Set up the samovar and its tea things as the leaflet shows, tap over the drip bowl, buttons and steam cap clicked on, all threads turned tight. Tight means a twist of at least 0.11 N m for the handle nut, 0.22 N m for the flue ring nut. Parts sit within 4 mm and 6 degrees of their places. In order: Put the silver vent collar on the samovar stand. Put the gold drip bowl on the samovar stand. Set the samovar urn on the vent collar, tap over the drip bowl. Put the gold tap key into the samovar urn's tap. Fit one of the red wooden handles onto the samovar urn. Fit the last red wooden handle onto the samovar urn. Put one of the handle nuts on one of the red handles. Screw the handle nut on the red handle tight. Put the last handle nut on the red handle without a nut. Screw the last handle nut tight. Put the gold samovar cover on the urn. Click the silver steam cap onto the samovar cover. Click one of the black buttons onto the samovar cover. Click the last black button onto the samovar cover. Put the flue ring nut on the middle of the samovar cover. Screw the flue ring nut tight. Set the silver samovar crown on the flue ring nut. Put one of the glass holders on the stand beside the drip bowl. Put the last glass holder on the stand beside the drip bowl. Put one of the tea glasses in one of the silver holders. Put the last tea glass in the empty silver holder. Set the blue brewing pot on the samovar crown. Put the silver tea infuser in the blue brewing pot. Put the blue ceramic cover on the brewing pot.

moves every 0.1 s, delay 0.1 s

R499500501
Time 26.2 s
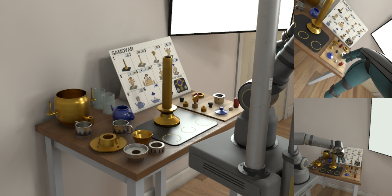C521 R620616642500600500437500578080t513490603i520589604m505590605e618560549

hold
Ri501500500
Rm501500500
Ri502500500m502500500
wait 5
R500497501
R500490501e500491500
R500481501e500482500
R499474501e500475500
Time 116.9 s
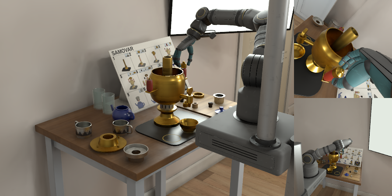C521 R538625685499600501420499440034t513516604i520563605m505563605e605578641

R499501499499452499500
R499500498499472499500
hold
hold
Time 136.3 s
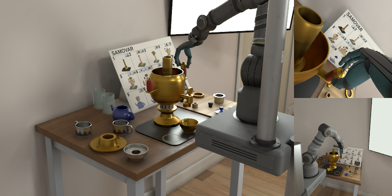C521 R538626684500600500426500568034t513516604i520563605m505563605e601545612

R501498502500442501500
R500499501500441501500
R500500501500441501500
R500501500500441500500
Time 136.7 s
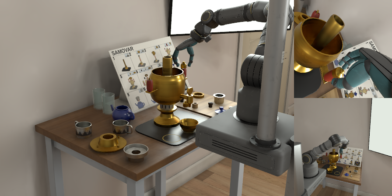C521 R538625685500600501400500502034t513516604i520563605m505563605e616564628

R499501500499441500500
R499501500499441499500
R499501499500441499500
R499500498500452499500e444514513
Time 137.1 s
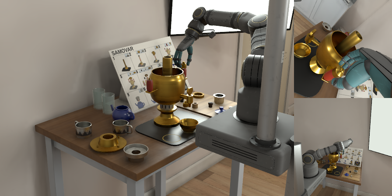C521 R538625685499600500432499427034t513516604i520563605m505563605e600582643

R499500498500472499500
R499499499
R500499500500498499500
Rt500505500i500495500m500495500
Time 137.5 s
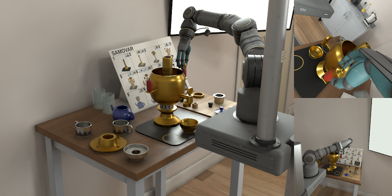C521 R538626685499600500452499412034t513516604i520563605m505563605e591584644

Rt500511500i500490500m500489500
Rt500512500i500489500m500489500
Rt500503500i500499500m500499500
Rt500507498i499499499m500499498
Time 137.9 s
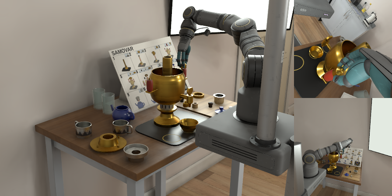C521 R538625685499600500452499412019t513523605i520555605m506554606e591584644

Rt501513496i499496498m499496497
R499500500500511500500t501515495i499494498m499494497
R499499500500532500500t501514496i499492498m500493498
R500499499500551500500
R500499499500560500500
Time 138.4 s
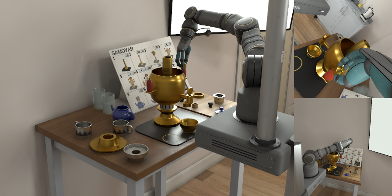C521 R538626685500600500433500426017t513525604i520555605m505554604e601580642

R500499499500562500500e547460466
R500499499500563501500
R500499499500563501500
R500499499500562501500
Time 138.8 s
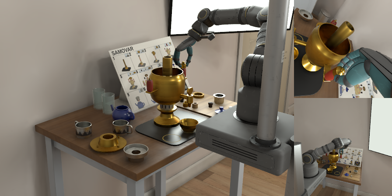C521 R538626685501600500400501495017t512525604i520555605m506554604e615564629

R500500499500562500500
R500501499500562500500
R499499500500551501500t504514495
R499498500501530501500
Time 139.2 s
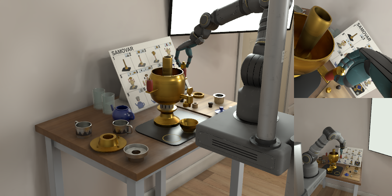C521 R538626685501600499425501567017t511525604i520554605m506554604e601545612

hold
hold
hold
Rt503509498i499496499m499497499
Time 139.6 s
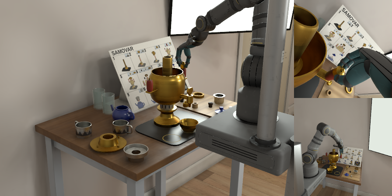C521 R538626685500600500438500578017t513525604i520555605m506554604e597543609

hold
Rt501505499i500498499m500498499
Rt500501500i500499500m501500500
Rt500499500i500501500m501501500
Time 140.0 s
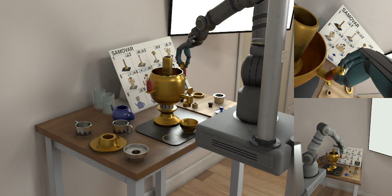C521 R538626685500600500438500578018t513524604i520556605m505554605e597543609

Rt500499500i500501500m500502500
Rt500498500i500502500m500502500
Rt500498500i500503500m500503500
Rt500494500i500505500m500506500
hold
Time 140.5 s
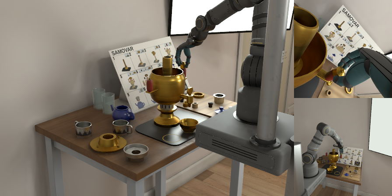C521 R538626685500600500438500578024t512522604i520558605m506558605e597543609

hold
hold
R500500501500496500500i500501500
R500500501500490500500
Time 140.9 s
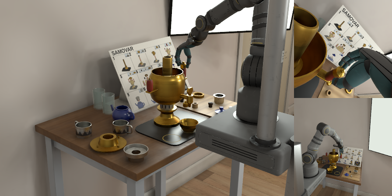C521 R538626685500600500438500578033t512517604i520562605m505563605e597543609

R500501501500477500500e526515519
R500501500500461500500
R499499501500449501500
R500498502500444501500
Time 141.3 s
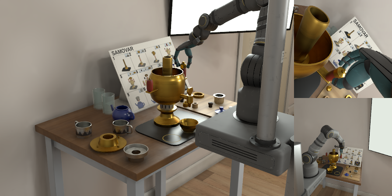C521 R538626684500600500411500545033t512517604i520562605m505563605e610553619

R501499502500442501500
R500500501500442500500
R500501500500442500500
R499501500499442500500
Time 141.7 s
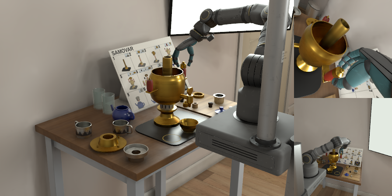C521 R538625685499600501402500482033t512517604i520562605m505563605e615568632

R499501500499441499500
R499501500500441499500
R499501499500453499500
R499500498500473499500
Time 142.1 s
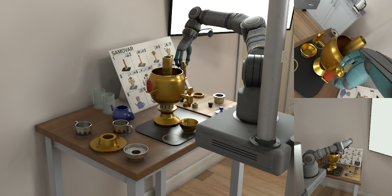C521 R538626685499600500439499421033t512517604i520562605m505563605e599582643

hold
hold
Rt500505500i500495500m500495500
Rt500511500i500490500m500489500
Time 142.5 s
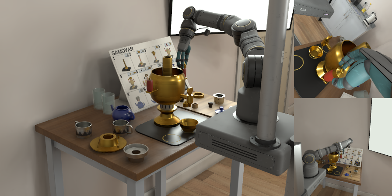C521 R538626685499600500452500412032t512517604i520562605m505562605e591584644

Ri500489500m500489500
Rt501503500i500499500m500499500
Rt501507498i499500500m500500499
R500500500t502513495i499498498m500497497
R500500500500511500500t501514495i499496498
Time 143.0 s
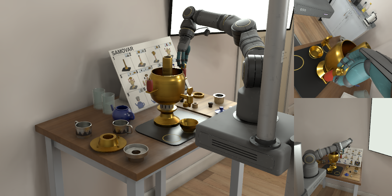C521 R538626685500600500452500412020t513523604i520556605m505556605e591584644

R499500500500532500500t501512497i500494498m500494498e536484491
R500499500500551500500t500509498i500495499m499495499
R500499499500560500500
R500498499500562501500t501511497
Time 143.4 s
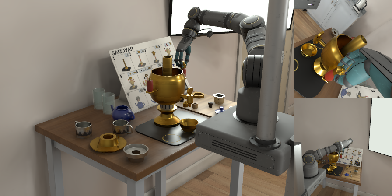C521 R538626685500600500426500433018t513524604i520555604m506555604e601580642

R500498499500562501500t502513496i499495499m500494498
R500499500500562501500t502515496m500493498
R500499500500562501500i499494499e493443453
R500500500500562500500
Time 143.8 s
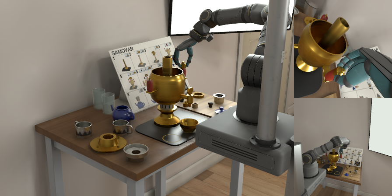C521 R538626685501600500400501505017t512525604i520554605m505555605e615565629

R500501499500563500500
R500499500500551500500
R500498501501530501500
R500498501
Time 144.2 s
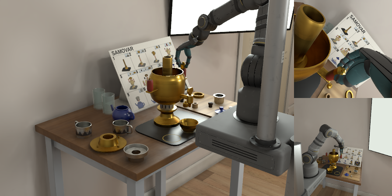C521 R538626685500600499434501575017t512525604i520554605m505555605e598544610

Rt502512497
Rt501509498i499496499m500494498
hold
Rt500505499i499498499m500497499
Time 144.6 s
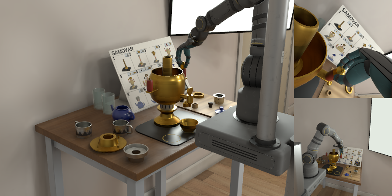C521 R538626685499600500438500578017t513525604i520554605m505555605e597544609

Rt500501500i501500500m499500500
Rt500499500i500501500m500501500
Ri500502500m500502500
Rt500498500i500502500m500502500
Rt500498500i500503500m500503500
Rt500493499i500506500m500505500
Rt500494500
hold
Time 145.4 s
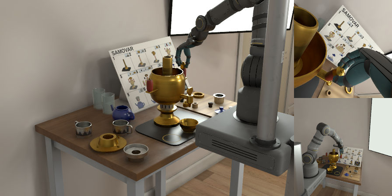C521 R538626685500600500438500578026t513521605i520559605m505559605e597543609

hold
R500500501500496500500
R500500501500490500500
R500501501500477500500
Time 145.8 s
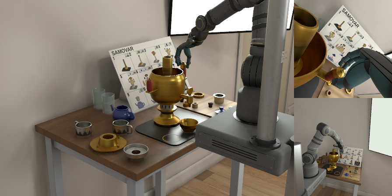C521 R538626685500600500437500578034t513516605i520562605m505562605e597544609

R499501500500461500500
R500499501500449500500
R501498502500443501500e536553545
R501499501500442501500
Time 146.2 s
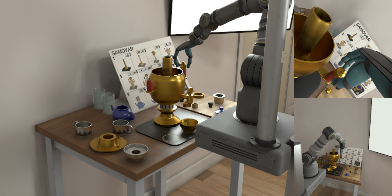C521 R538626685500600500411500545034t513516605i520562605m505562605e611554620

R499500500500442501500
R499501500500442500500
R499501501500442499500
R500502500500442499500
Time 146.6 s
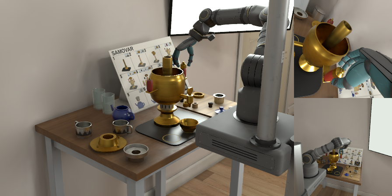C521 R538625685499600501404499473034t513516605i520562605m505562605e613572635

R499501500500442499500
R499500499499453499500
R499500499499472499500
hold
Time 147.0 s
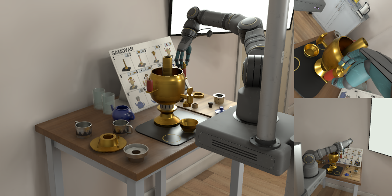C521 R538626685499600499448499414034t513516605i520562605m505562605e591584644

R500499499
Rt500507500i500494500m501495500
Rt500512500i500489500m501489500
Rt500505500i499498500m500499500
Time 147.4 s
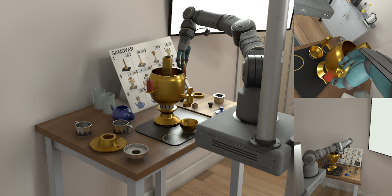C521 R538626685499600499452499412029t513519605i520560605m505560605e591584644

Rt501509498i499497499m500496499
Rt501514495i499496498m499496497
Rt502516494i499494498m500493497
Rt501515495i499493498m500494498
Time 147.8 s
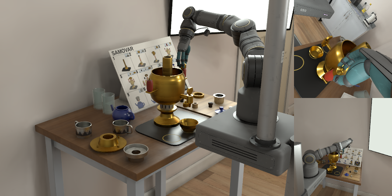C521 R538626685500600499452499412018t513525604i520556605m505555604e590584644

hold
R499500500500512500500t501513496
R499500500501533500500
R500499500500551500500t501514496e556474483
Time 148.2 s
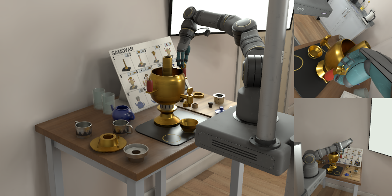C521 R538626685500600500445500417017t513525604i520555605m506554604e592584644

R500498499500560500500
R500499499500562500500
R500499499500562501500
R500499499500562501500
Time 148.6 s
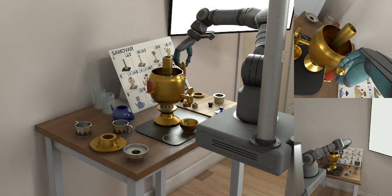C521 R538626685501600500403501476017t512525604i520555605m506555604e611573637

R500499499500562501500
R499500499500562500500
R500501499500562500500
R500499500500551500500
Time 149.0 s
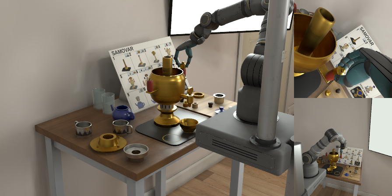C521 R538626685501600499420501560017t511525604i520555604m506555604e607549616

R500497500501530501500
Rt505514496
hold
hold
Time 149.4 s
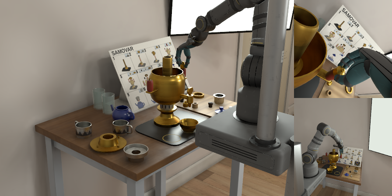C521 R538626685499600500438500579017t512526604i520556605m506555604e598544609

R499499501
hold
hold
hold
Rt501510497i499495499m500496499
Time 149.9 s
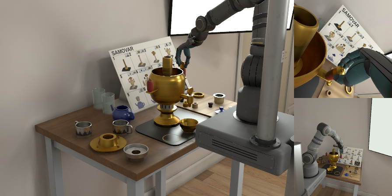C521 R538626685499600500438500578018t513525604i520556605m506555605e598544609

Rt500504499i500498499m500499499
Rt500499500i500501500m500501500
Rt500499500i500501500m500501500
Rt500498500i500502500m500502500
Rt500498500i500502500m500502500
Rt500493500i500506500m500505500
Rm500506500
Ri500503500m500504500
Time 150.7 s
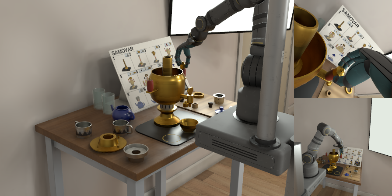C521 R538626685499600500438500578027t513520604i520561605m506560605e598544609

hold
R500500500500499500500
R500500501500493500500
R499501501500485500500e517510513
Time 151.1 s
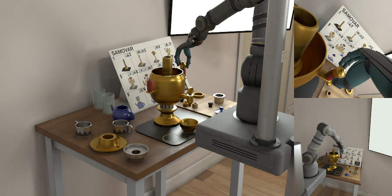C521 R538626685500600500437500578033t513517604i520563605m506563605e598544609

R499501501500469500500
R499500501500454500500
R501498502500445500500
R501498502500442501500e527556545
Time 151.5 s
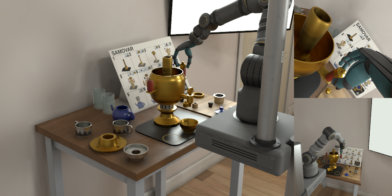C521 R538626685500600500407500537033t513517604i520563605m506563605e613556622

R500500501500442500500
R499501500499442500500
R499501500499442500500
R500501500499442500500
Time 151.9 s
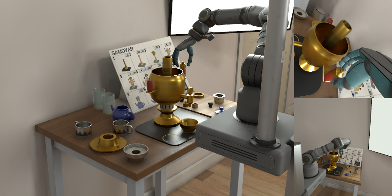C521 R538625685500600500407500464033t513517604i520563605m506563605e611574637

R499501500500442500500
R499501499500445499500
R499500499500462499500
hold
